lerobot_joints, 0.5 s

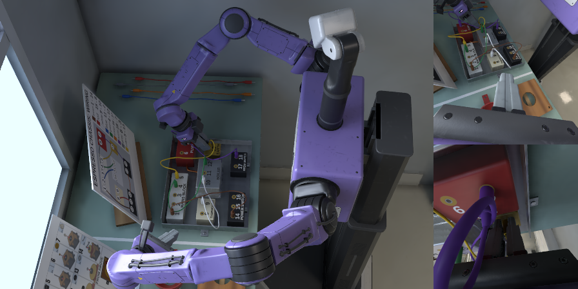R joints 111 19 40 89 117 88 13, 417 -131 57, -54 1 -84, 0 -100 0, 10. L joints 148 43 1 93 38 -105 84, 426 292 238, -35 -74 -57, -91 42 0, 0. Torso joints 701. Base. Camera 164 906 1624, 11 -55 -83, -99 -15 -3
{"right_j1.pos": 110.7, "right_j2.pos": 19.0, "right_j3.pos": 40.0, "right_j4.pos": 88.6, "right_j5.pos": 117.1, "right_j6.pos": 88.0, "right_j7.pos": 12.8, "right_grip.pos": 11, "left_j1.pos": 148.3, "left_j2.pos": 43.2, "left_j3.pos": 1.4, "left_j4.pos": 93.1, "left_j5.pos": 37.6, "left_j6.pos": -104.6, "left_j7.pos": 84.4, "left_grip.pos": 0, "t1.pos": 701.3, "forward.pos": 0.0, "left.pos": 0.0, "turn_left.pos": 0.0}

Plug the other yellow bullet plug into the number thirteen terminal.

{"right_j1.pos": 110.8, "right_j2.pos": 18.8, "right_j3.pos": 40.0, "right_j4.pos": 88.6, "right_j5.pos": 116.9, "right_j6.pos": 88.4, "right_j7.pos": 12.4, "right_grip.pos": 27, "left_j1.pos": 148.5, "left_j2.pos": 43.2, "left_j3.pos": 1.4, "left_j4.pos": 93.1, "left_j5.pos": 37.7, "left_j6.pos": -104.7, "left_j7.pos": 84.5, "left_grip.pos": 1, "t1.pos": 700.7, "forward.pos": 0.0, "left.pos": 0.0, "turn_left.pos": 0.0}
